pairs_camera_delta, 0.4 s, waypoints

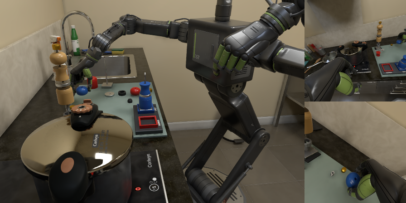R -314 -55 1031, 3 95 30, -98 9 -18, 28, tips 15 16 124, 17 75 126, 6 44 66, -10 40 59, -21 40 54. L 183 -79 589, -17 68 71, 90 -19 40, 14, tips 15 -27 124, 15 -67 126, 6 -43 74, -10 -40 66, -22 -39 60. Base. Camera 487, 0 -90 -44

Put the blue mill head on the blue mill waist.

R: position x=+78 y=-32 z=-39 rotation rx=+0.6 ry=-14.0 rz=-7.0 grip=-15 thumb thumb_x=+2 thumb_y=+28 thumb_z=-7 index index_x=+2 index_y=-30 index_z=-8 middle middle_x=+0 middle_y=+0 middle_z=-2 ring ring_x=+0 ring_y=+1 ring_z=-2 little little_x=+0 little_y=+1 little_z=-2 | L: position x=+0 y=+0 z=+0 grip=+1 thumb thumb_x=+0 thumb_y=+0 thumb_z=+0 index index_x=+0 index_y=+0 index_z=+0 middle middle_x=+0 middle_y=+0 middle_z=+0 ring ring_x=+0 ring_y=+0 ring_z=-1 little little_x=+0 little_y=+0 little_z=+0 | base forward=+0 left=+0 turn_left=+0.0
